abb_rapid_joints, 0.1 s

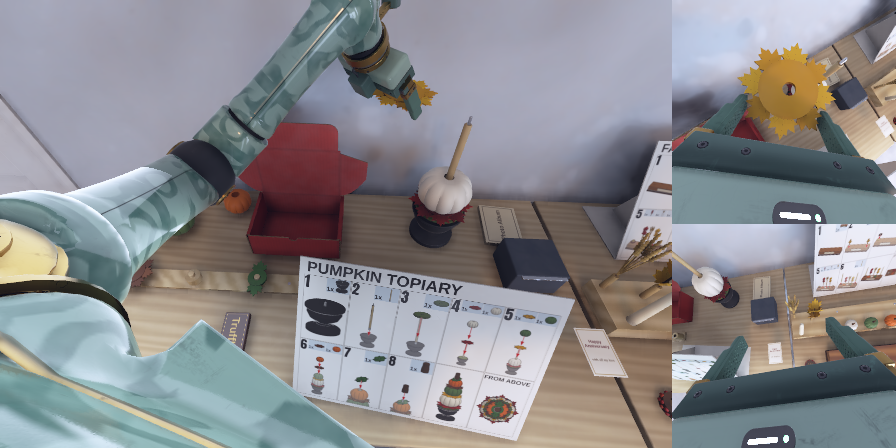R joints 89 61 -76 84 -104 72 -34, 598 -346 1209, 53 36 -76, 57 -82 0, 110. L joints 57 29 -26 92 80 -115 -129, 613 253 1180, 56 -15 -81, -25 -97 0, 97. Torso joints 444. Base. Head 33 50. Camera 99 42 1477, 54 35 -77, 54 -84 0
T_ROB_R: MoveAbsJ [88.7,61.3,-75.7,84.1,-104.2,71.8,-33.9], vmax, fine, tool0;
T_ROB_R: g_MoveTo 109.9;
T_ROB_L: MoveAbsJ [57.4,29.4,-25.9,91.9,80.5,-115.0,-129.4], vmax, fine, tool0;
T_ROB_L: g_MoveTo 96.8;
Set_torso [443.6];
Set_base [0.0,0.0,0.0];
Set_head [33.0,49.9];

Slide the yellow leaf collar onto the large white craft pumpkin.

T_ROB_R: MoveAbsJ [88.7,61.3,-75.7,84.0,-104.2,71.8,-34.0], vmax, fine, tool0;
T_ROB_R: g_MoveTo 109.6;
T_ROB_L: MoveAbsJ [59.7,24.9,-28.7,87.5,76.3,-112.8,-129.9], vmax, fine, tool0;
T_ROB_L: g_MoveTo 85.0;
